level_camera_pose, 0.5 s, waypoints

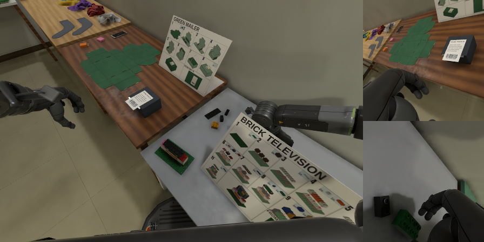R 391 587 258, 0 87 -49, 97 11 21, 44, tips 15 17 125, 23 76 126, 6 76 126, -10 41 66, -22 39 60. L -324 354 271, 0 100 0, 8 0 -100, 44, tips 15 -17 124, 24 -76 125, 6 -76 125, -10 -40 66, -22 -40 59. Base. Camera 635, 0 81 59, 100 0 0
R598647315500587451597511521044t500500500i500500500m500500500r500500500l500500500 L419589318500600500508500400044t500500500i500500500m500500500r500500500l500500500 B500500500

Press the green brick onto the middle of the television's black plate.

R598652314500587451597511520044l501500499 L419589318500600500508500400045m500499500l500500499
